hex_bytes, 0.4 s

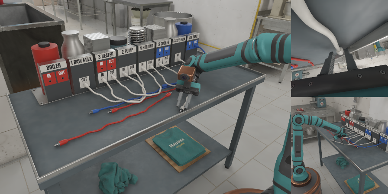R 182 545 848, -33 61 -72, 91 0 -42, 28. Camera 568, 1 51 86, 100 -2 0

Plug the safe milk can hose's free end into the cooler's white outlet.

80C80180F800800800FFF
